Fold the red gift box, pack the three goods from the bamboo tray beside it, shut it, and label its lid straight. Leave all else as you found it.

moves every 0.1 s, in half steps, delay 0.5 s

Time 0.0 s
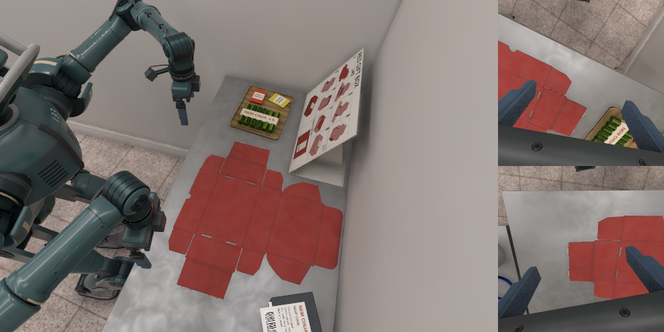C555 R451670319501600500505500600110e402627263 L462671425500600500505500600110e419628485

hold
R500496500 L500496500
R500488500e500488500 L500488500e500488500
R500476500e500476500 L500476500e500476500
R500466500e500464500 L500466500e500464500
R500458500e500458500 L500458500e500458500
R500448500e500454502 L500448500e500454498
R500446500e500454502 L500446500e500454498
R500454500e500456500 L500454500e500458500
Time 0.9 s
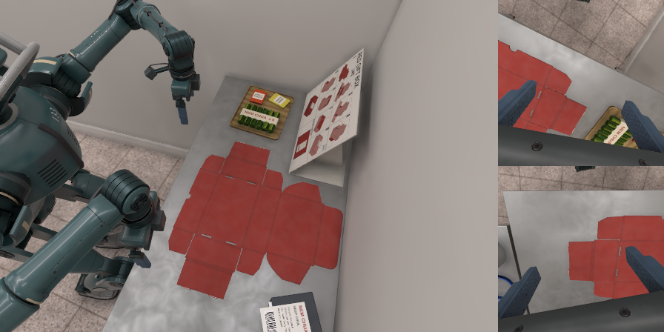C555 R451668319500600500505500600110e402626263 L462669425500600500505500600110e419627485

R500458500e500458500 L500458500e500458500
R500462500e500460500 L500462500e500460500
R500460500e500460500 L500460500e500460500
R500460500e500460500 L500460500e500460500
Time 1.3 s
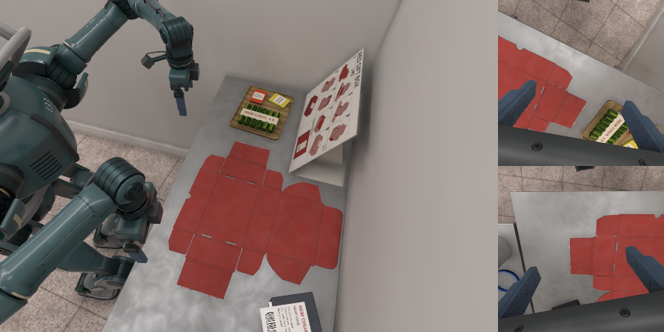C555 R451658319501600500505500600110e402617263 L462659425500600500505500600110e419619484

R500460500e500460500 L500460500e500460500
R500462500e500460500 L500462500e500460500
R500458500e500458500 L500458500e500458500
R500456500e500458500 L500456500e500456500
